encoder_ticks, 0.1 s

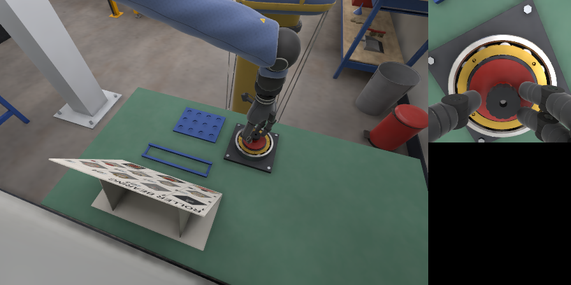R joints 84 29 -111 116 -70 -16 39, 583 -69 94, 0 1 -100, -73 68 1, 40, tips 0 -32 177, 15 30 178, -15 31 178. Torso joints 908. Base. Camera 1048 -172 707, -56 -6 -83, -11 99 0
3002,2373,788,3372,1247,1871,2495,40,0,-32,177,15,30,178,-15,31,178,908,0,0,2048

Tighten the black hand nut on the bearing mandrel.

3016,2369,771,3372,1265,1880,2235,40,0,-31,177,15,30,179,-15,31,178,908,0,0,2048
